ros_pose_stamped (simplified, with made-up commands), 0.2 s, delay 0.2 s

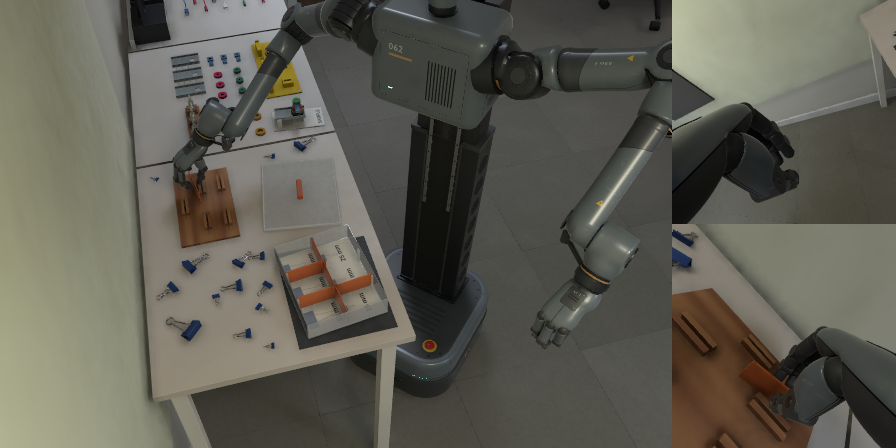R 350 -595 52, -1 -1 -100, 87 -49 0, 14, tips 17 31 123, 25 62 125, 6 62 125, -13 40 67. L 462 470 260, -1 -1 -100, -96 28 1, 15, tips 17 -31 123, 25 -63 125, 6 -63 125, -13 -41 67. Base. Camera 1275 521 1383, -56 -37 -74, -53 85 -3
right_pose: {position: {x: 0.3503, y: -0.5952, z: 0.0516}, orientation: {x: 0.864, y: 0.503, z: -0.006, w: 0.003}}
right_gripper: {position: 0.0145}
right_thumb: {thumb_x: 0.0169, thumb_y: 0.0314, thumb_z: 0.1233}
right_index: {index_x: 0.0249, index_y: 0.0623, index_z: 0.1245}
right_middle: {middle_x: 0.0056, middle_y: 0.0625, middle_z: 0.1247}
right_ring: {ring_x: -0.0131, ring_y: 0.0404, ring_z: 0.0669}
left_pose: {position: {x: 0.4623, y: 0.4702, z: 0.2604}, orientation: {x: 0.600, y: -0.800, z: 0.002, w: 0.007}}
left_gripper: {position: 0.0152}
left_thumb: {thumb_x: 0.0170, thumb_y: -0.0311, thumb_z: 0.1233}
left_index: {index_x: 0.0249, index_y: -0.0628, index_z: 0.1249}
left_middle: {middle_x: 0.0056, middle_y: -0.0627, middle_z: 0.1249}
left_ring: {ring_x: -0.0131, ring_y: -0.0406, ring_z: 0.0665}
base: {forward: 0.0000, left: 0.0000, turn_left: 0.000}

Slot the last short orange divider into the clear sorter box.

right_pose: {position: {x: 0.3502, y: -0.5951, z: 0.0516}, orientation: {x: 0.864, y: 0.503, z: -0.005, w: 0.003}}
right_gripper: {position: 0.0020}
right_thumb: {thumb_x: 0.0169, thumb_y: 0.0378, thumb_z: 0.1233}
right_index: {index_x: 0.0246, index_y: 0.0541, index_z: 0.1247}
right_middle: {middle_x: 0.0056, middle_y: 0.0542, middle_z: 0.1248}
right_ring: {ring_x: -0.0131, ring_y: 0.0404, ring_z: 0.0674}
left_pose: {position: {x: 0.4624, y: 0.4702, z: 0.2604}, orientation: {x: 0.600, y: -0.800, z: 0.002, w: 0.007}}
left_gripper: {position: 0.0153}
left_thumb: {thumb_x: 0.0172, thumb_y: -0.0311, thumb_z: 0.1233}
left_index: {index_x: 0.0253, index_y: -0.0632, index_z: 0.1247}
left_middle: {middle_x: 0.0056, middle_y: -0.0626, middle_z: 0.1249}
left_ring: {ring_x: -0.0133, ring_y: -0.0406, ring_z: 0.0666}
